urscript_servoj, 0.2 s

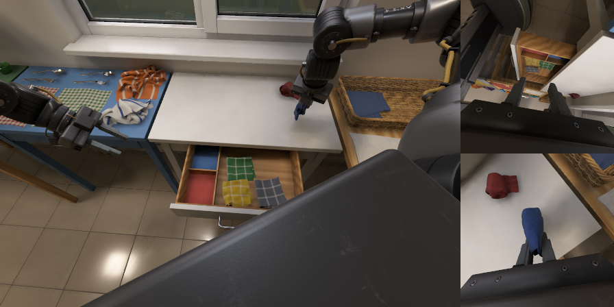R joints 114 62 -126 117 -78 -18 19, 465 -505 930, 22 -31 -93, -83 -56 0, 15. L joints 99 29 -116 81 -43 50 38, 541 123 959, -34 -62 -71, 87 -49 0, 46. Torso joints 722. Base. Head -26 57. Camera 113 -30 1405, 49 -24 -84, -44 -90 0
servoj([1.9842, 1.0844, -2.2059, 2.0458, -1.3691, -0.3218, 0.3279]) # right
rq_move(219) # right
servoj([1.7274, 0.4994, -2.0260, 1.4202, -0.7527, 0.8774, 0.6637]) # left
rq_move(148) # left
set_torso([0.722])
set_base([0.000, 0.000, 0.0000])
set_head([-0.4507, 0.9988])

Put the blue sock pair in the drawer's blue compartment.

servoj([1.9822, 1.0027, -2.2102, 2.1316, -1.3679, -0.3240, 0.4248]) # right
rq_move(225) # right
servoj([1.7263, 0.4997, -2.0261, 1.4205, -0.7521, 0.8764, 0.6633]) # left
set_base([0.000, 0.000, -0.0001])
